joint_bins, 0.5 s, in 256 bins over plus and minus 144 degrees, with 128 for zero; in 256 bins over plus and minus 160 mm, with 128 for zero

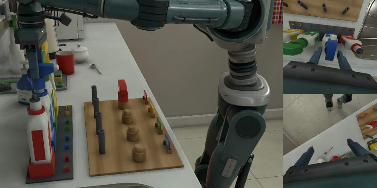R joints 120 50 -95 115 -64 98 -114, 371 -190 317, 0 0 -100, 0 100 0, 110. L joints 100 47 -93 51 -88 97 -165, 572 442 239, 1 0 -100, -19 98 0, 50. Torso joints 492. Base. Camera 166 1354 569, 13 -91 -38, -99 -14 0

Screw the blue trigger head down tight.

128 128 128 128 128 128 128 255 131 127 128 125 128 131 149 116 128 128 128 128
